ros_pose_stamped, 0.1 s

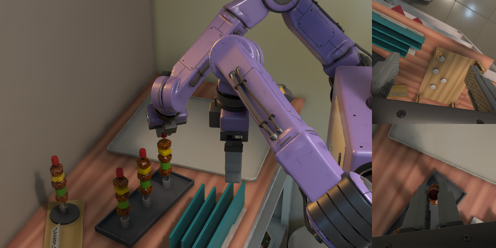R 540 -214 198, 19 -51 -84, -93 -36 1, 16. L 342 165 402, 0 0 -100, 0 100 0, 94. Base. Camera 313 1070 1089, 11 -82 -56, -99 -11 -3
right_pose: {position: {x: 0.5395, y: -0.2137, z: 0.1982}, orientation: {x: 0.790, y: -0.544, z: 0.231, w: 0.162}}
right_gripper: {position: 0.0163}
left_pose: {position: {x: 0.3419, y: 0.1646, z: 0.4023}, orientation: {x: 0.001, y: -1.000, z: 0.000, w: 0.000}}
left_gripper: {position: 0.0940}
base: {forward: 0.0000, left: 0.0000, turn_left: 0.000}

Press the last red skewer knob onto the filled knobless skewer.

right_pose: {position: {x: 0.5396, y: -0.2136, z: 0.1840}, orientation: {x: 0.790, y: -0.544, z: 0.231, w: 0.162}}
right_gripper: {position: 0.0000}
left_pose: {position: {x: 0.3419, y: 0.1645, z: 0.4023}, orientation: {x: 0.001, y: -1.000, z: 0.000, w: 0.000}}
base: {forward: -0.0001, left: 0.0000, turn_left: 0.000}
